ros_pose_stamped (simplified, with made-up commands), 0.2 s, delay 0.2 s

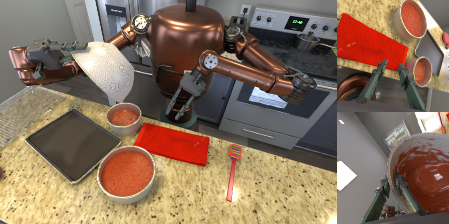R 552 -243 425, -9 96 25, -32 21 -92, 18. L 447 54 136, 44 -36 -83, 2 -91 41, 37. Camera 1029 175 712, -70 -18 -70, -28 96 4
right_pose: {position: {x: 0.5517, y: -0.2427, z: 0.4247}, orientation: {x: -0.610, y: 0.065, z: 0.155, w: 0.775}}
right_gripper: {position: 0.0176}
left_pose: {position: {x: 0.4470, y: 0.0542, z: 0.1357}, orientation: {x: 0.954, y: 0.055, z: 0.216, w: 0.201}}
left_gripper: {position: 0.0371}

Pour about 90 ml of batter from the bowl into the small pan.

right_pose: {position: {x: 0.5699, y: -0.2590, z: 0.4134}, orientation: {x: -0.568, y: 0.093, z: 0.185, w: 0.796}}
right_gripper: {position: 0.0005}
left_pose: {position: {x: 0.4469, y: 0.0542, z: 0.1358}, orientation: {x: 0.954, y: 0.055, z: 0.217, w: 0.201}}
